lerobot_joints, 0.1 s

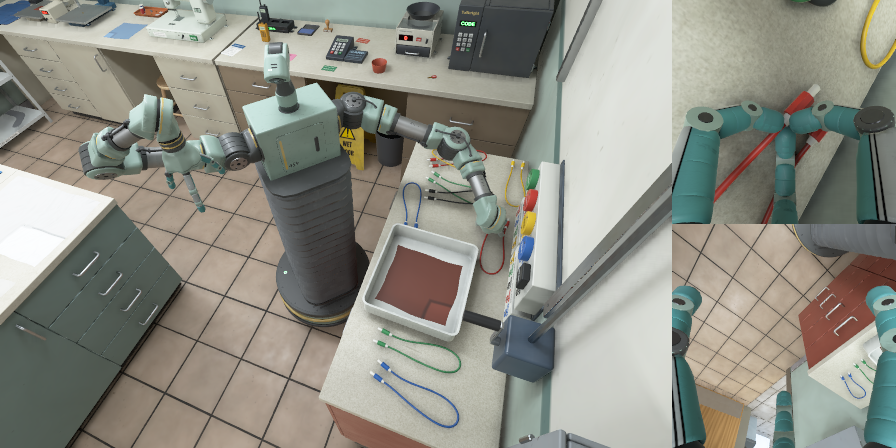R joints 166 69 -111 123 -106 158 118, 219 -344 440, 0 0 -100, 57 82 0, 142, tips 0 -82 147, 71 41 147, -71 41 147. L joints 73 50 -94 61 98 -114 -10, 486 582 11, -27 52 -81, -36 72 59, 6, tips 0 14 130, 9 -4 132, -8 -3 133. Torso joints 436. Base. Camera 1023 -222 1132, -58 19 -79, 41 91 -8
{"right_j1.pos": 166.4, "right_j2.pos": 68.9, "right_j3.pos": -110.6, "right_j4.pos": 123.2, "right_j5.pos": -106.3, "right_j6.pos": 158.3, "right_j7.pos": 118.3, "right_grip.pos": 100, "right_thumb_x.pos": 0.0, "right_thumb_y.pos": -81.8, "right_thumb_z.pos": 146.7, "right_index_x.pos": 70.7, "right_index_y.pos": 40.8, "right_index_z.pos": 146.7, "right_middle_x.pos": -70.7, "right_middle_y.pos": 40.8, "right_middle_z.pos": 146.7, "left_j1.pos": 72.5, "left_j2.pos": 50.3, "left_j3.pos": -93.6, "left_j4.pos": 60.8, "left_j5.pos": 98.5, "left_j6.pos": -114.3, "left_j7.pos": -10.0, "left_grip.pos": 4, "left_thumb_x.pos": 0.0, "left_thumb_y.pos": 13.9, "left_thumb_z.pos": 130.5, "left_index_x.pos": 9.3, "left_index_y.pos": -3.6, "left_index_z.pos": 132.4, "left_middle_x.pos": -8.4, "left_middle_y.pos": -3.3, "left_middle_z.pos": 132.6, "t1.pos": 435.5, "forward.pos": 0.0, "left.pos": 0.0, "turn_left.pos": 0.0}

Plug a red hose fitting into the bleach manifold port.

{"right_j1.pos": 166.5, "right_j2.pos": 69.0, "right_j3.pos": -110.6, "right_j4.pos": 123.2, "right_j5.pos": -106.4, "right_j6.pos": 158.4, "right_j7.pos": 118.3, "right_grip.pos": 100, "right_thumb_x.pos": 0.0, "right_thumb_y.pos": -81.8, "right_thumb_z.pos": 146.7, "right_index_x.pos": 70.7, "right_index_y.pos": 40.8, "right_index_z.pos": 146.8, "right_middle_x.pos": -70.7, "right_middle_y.pos": 40.8, "right_middle_z.pos": 146.8, "left_j1.pos": 75.7, "left_j2.pos": 48.9, "left_j3.pos": -99.4, "left_j4.pos": 66.6, "left_j5.pos": 103.7, "left_j6.pos": -128.1, "left_j7.pos": 4.3, "left_grip.pos": 0, "left_thumb_x.pos": 0.0, "left_thumb_y.pos": 12.8, "left_thumb_z.pos": 130.5, "left_index_x.pos": 1.8, "left_index_y.pos": -1.1, "left_index_z.pos": 128.5, "left_middle_x.pos": -1.9, "left_middle_y.pos": -1.3, "left_middle_z.pos": 128.6, "t1.pos": 435.6, "forward.pos": 0.0, "left.pos": -0.1, "turn_left.pos": 0.0}
